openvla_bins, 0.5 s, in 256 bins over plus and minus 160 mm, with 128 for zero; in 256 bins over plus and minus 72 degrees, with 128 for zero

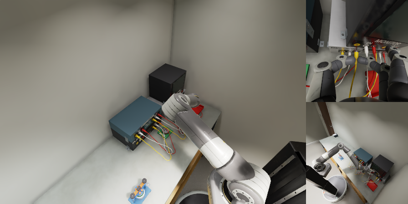R 188 17 1299, -29 10 95, 65 -71 27, 3, tips 0 -16 160, 30 90 178, 0 11 162, -30 90 178. Base. Camera 1017, -1 -75 -67

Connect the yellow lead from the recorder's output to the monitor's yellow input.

125 127 133 133 124 131 0 128 128 128 128 130 127 128 128 128 128 130 127 128 128 128
